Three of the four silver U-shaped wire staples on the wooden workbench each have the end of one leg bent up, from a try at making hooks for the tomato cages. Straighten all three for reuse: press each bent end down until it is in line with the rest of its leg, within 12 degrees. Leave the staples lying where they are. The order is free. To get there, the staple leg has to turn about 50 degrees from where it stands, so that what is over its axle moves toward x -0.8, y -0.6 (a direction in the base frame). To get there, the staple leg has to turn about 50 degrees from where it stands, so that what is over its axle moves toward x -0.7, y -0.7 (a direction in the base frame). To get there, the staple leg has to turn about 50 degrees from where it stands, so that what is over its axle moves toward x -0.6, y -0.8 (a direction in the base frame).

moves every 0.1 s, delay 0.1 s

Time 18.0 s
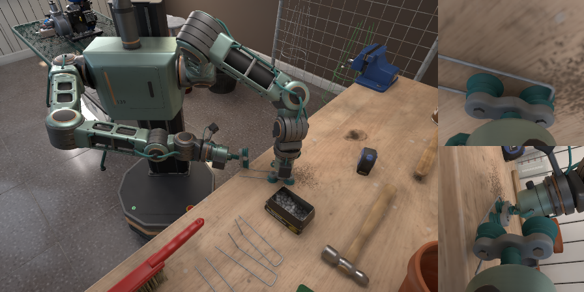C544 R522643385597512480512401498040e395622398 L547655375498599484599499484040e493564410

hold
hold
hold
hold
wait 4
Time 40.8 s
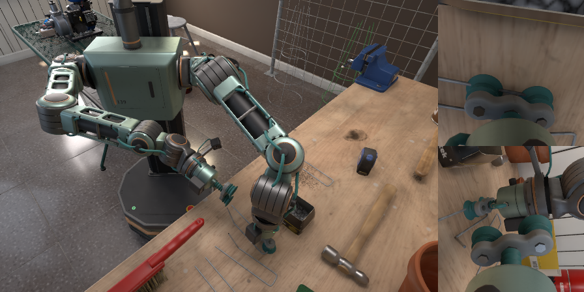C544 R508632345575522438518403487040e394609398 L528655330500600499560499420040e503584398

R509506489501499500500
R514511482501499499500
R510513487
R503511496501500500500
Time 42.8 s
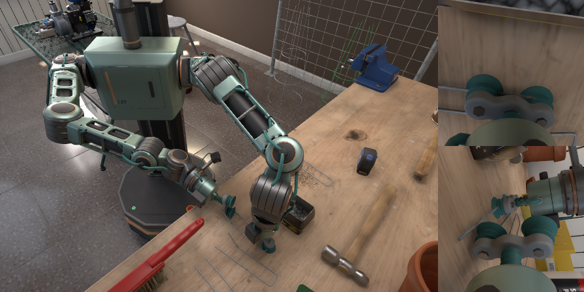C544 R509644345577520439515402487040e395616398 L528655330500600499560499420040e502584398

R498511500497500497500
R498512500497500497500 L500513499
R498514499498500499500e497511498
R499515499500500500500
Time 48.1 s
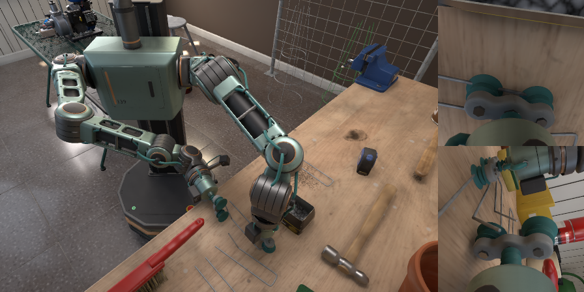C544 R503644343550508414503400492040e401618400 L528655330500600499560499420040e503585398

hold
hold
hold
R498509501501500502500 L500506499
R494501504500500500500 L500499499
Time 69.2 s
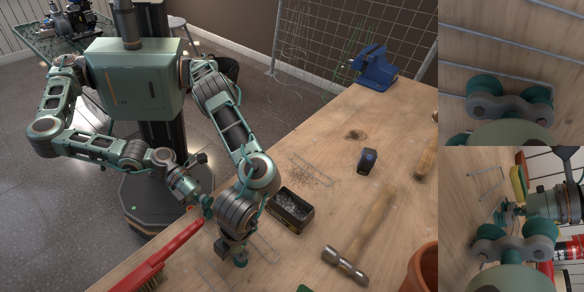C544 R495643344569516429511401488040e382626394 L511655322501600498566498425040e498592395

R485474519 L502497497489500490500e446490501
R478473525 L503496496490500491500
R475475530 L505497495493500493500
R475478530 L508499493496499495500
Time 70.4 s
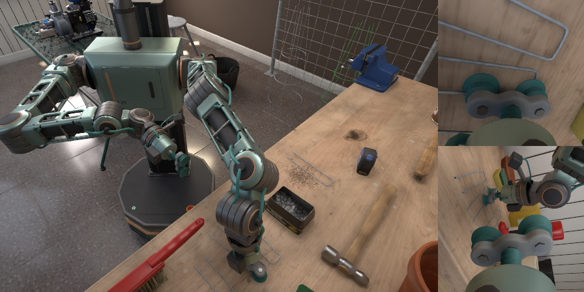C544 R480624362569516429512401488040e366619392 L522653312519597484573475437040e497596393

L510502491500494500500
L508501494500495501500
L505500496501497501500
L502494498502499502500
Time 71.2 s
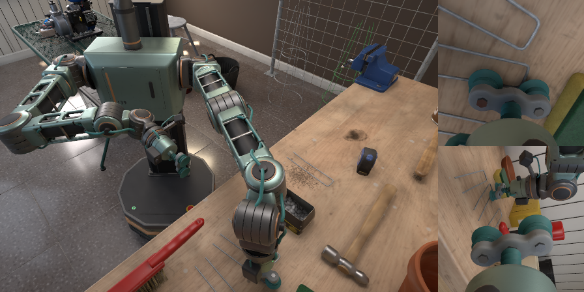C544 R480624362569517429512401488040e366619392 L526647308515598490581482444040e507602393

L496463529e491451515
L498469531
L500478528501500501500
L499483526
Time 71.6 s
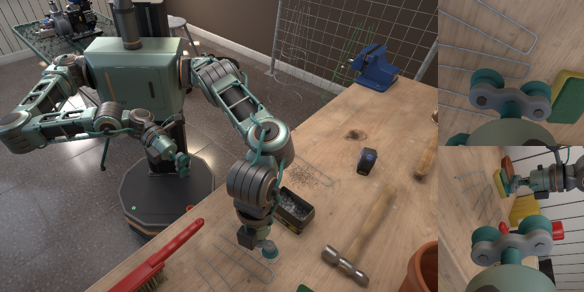C544 R480624362569516429512401488040e366619392 L523633319515598489581482444040e502584399

L499484526
L499484526
L499485526
R500500500 L499487525
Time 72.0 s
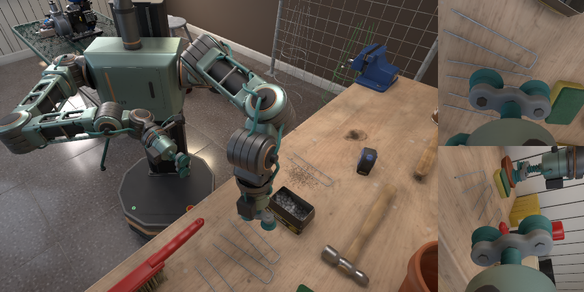C544 R480624362569516429511401488040e366619392 L523625330514598490581483444040e493572404

L499488526e476480515
L499487532e472479518
L499487535
L499491523
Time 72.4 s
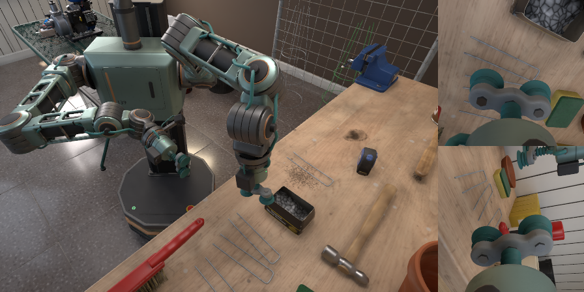C544 R480624362569516429512401488040e366619392 L523620342514599490581483444040e481563411

hold
L501501500
hold
hold
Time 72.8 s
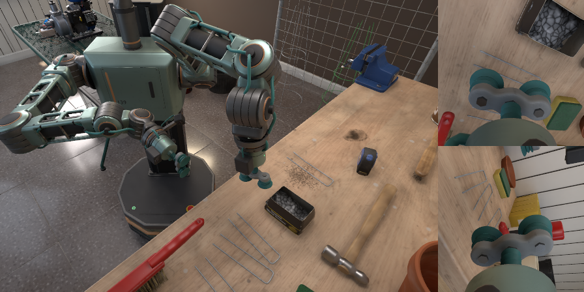C544 R480624362569516429512401488040e366619392 L523618348514599490581483444040e477560414

hold
R500499501
R499498502
R499497503 L500500501
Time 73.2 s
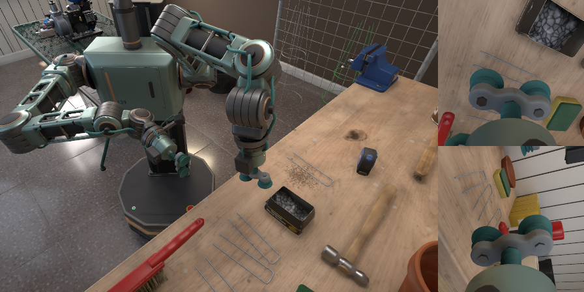C544 R480624362569516429512401488040e366619392 L523617348514599490581483444040e477560414

R499498502 L500499502
R499499502 L500499501
hold
R500500500
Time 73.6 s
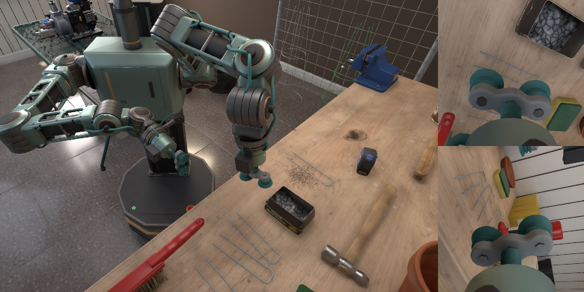C544 R480623363569516429511401488040e366619392 L523617348514599490581483444040e477560414

hold
hold
hold
hold
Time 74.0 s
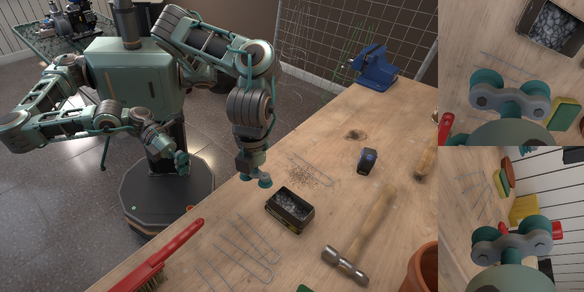C544 R480623363569516429512401488040e366619392 L523617348514599490581483444040e477560414

hold
hold
hold
hold
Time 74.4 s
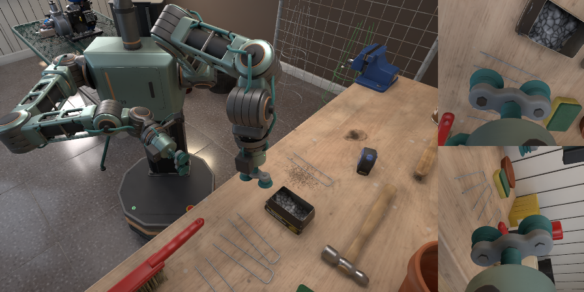C544 R480623363569516429512401488040e366619392 L523617348514599490581483444040e477560414

done
